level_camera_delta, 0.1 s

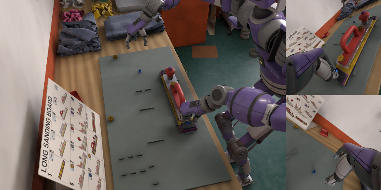R -82 754 1138, 0 100 0, -98 0 -19, 48, tips 14 4 125, 15 89 125, 6 44 74, -10 40 66. L 130 856 714, -6 100 0, 94 6 -34, 4, tips 16 -32 125, 16 -58 125, 6 -44 65, -10 -42 58. Base. Camera 915, -5 70 72, 100 7 0

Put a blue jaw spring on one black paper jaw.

R500500500500500500501t500500500i500500500m500500500r500500500 L500508500500500500496t500495499i501505498m500500500r500500500 B500500500
